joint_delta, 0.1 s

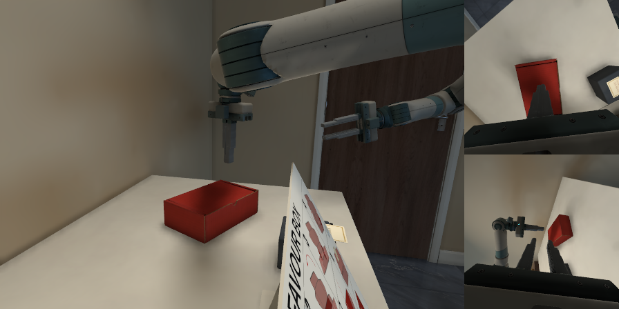R joints 41 62 -76 135 -18 -22 -16, 517 -106 255, 62 76 -21, -13 -16 -98, 30. L joints 75 26 -78 78 76 -92 -39, 702 159 180, 0 0 -100, -100 -2 0, 0. Torso joints 815. Base. Camera 160 807 393, 62 -75 -23, -77 -64 2

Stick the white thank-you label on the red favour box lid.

R502499498500502498499500 L500501501500501501498500 B499499500
